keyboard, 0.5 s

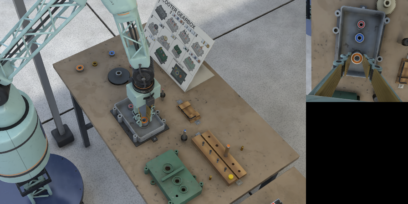R -39 1483 1031, -1 100 1, 84 0 55, 39. Camera 1547, 0 80 60, 100 0 0

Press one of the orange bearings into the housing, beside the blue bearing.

> f12 s1 x10
